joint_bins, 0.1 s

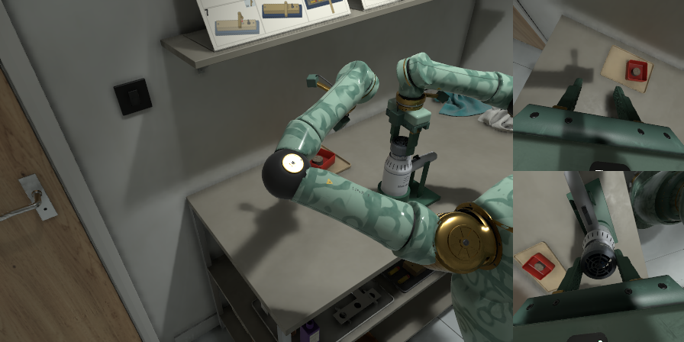R joints 119 -12 -75 64 148 -136 -149, 481 115 238, 2 -1 -100, -99 -16 -2, 55. L joints 148 60 -107 115 -137 119 -140, 532 349 296, 49 30 -82, 52 -86 0, 56. Torso joints 204. Base. Camera -269 629 802, 80 -11 -59, -20 -98 -8

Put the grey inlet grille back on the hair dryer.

127 129 128 130 126 129 128 106 128 128 128 128 128 128 128 130 128 128 128 128
